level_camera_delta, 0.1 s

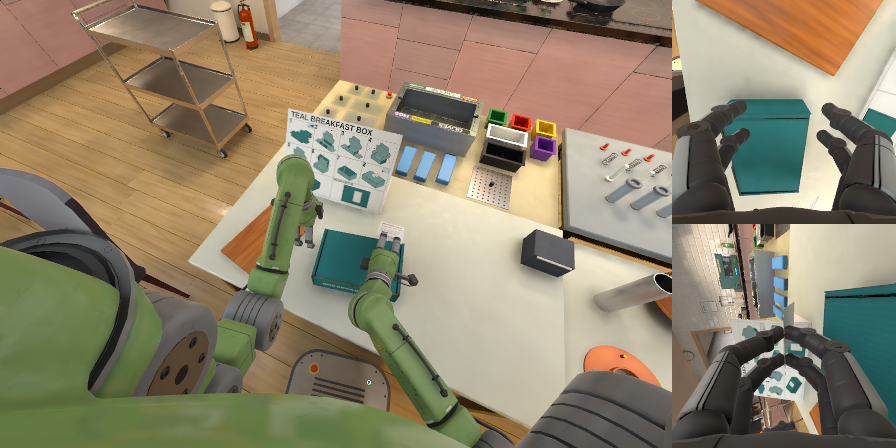R 151 646 351, 31 36 88, -11 93 -35, 0, tips 18 -6 146, 18 7 146, -18 7 146, -18 -6 146. L -78 670 403, 5 100 6, 22 -7 97, 84, tips 18 50 147, 18 -50 147, -18 -50 147, -18 49 147. Base. Camera 1609, 0 85 53, 100 0 0

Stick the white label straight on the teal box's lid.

R452505478491492504500t500504498i500494497m500494498r500504499 L500500500500500500501t500500500i500500500m500500500r500500500 B500500500
